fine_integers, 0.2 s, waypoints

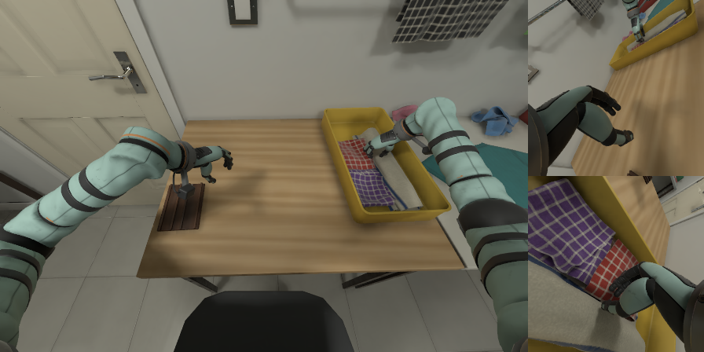R 601 -394 52, 18 -29 -94, 19 95 -26, 18, tips 13 23 105, 18 55 105, 3 53 105. L 446 112 153, 10 -9 -99, -77 63 -13, 40, tips 13 -13 104, 18 -66 105, 3 -66 105. Base. Head 0 46. Camera 144 -1 550, 59 0 -81, 0 -100 0
60060,-39361,5223,2408,28963,-4124,1841,1333,2290,10472,1751,5451,10532,338,5330,10499,44617,11228,15320,-13174,27833,-1888,3991,1252,-1320,10447,1799,-6574,10522,336,-6569,10522,0,0,0,-10,7989

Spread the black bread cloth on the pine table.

60066,-39735,5524,2536,28727,-6093,2224,1242,2152,10494,1751,5685,10541,340,5712,10500,44597,11207,15337,-13170,27828,-1888,3976,1252,-1303,10446,1801,-6502,10520,332,-6606,10522,19,-1,0,-10,7986
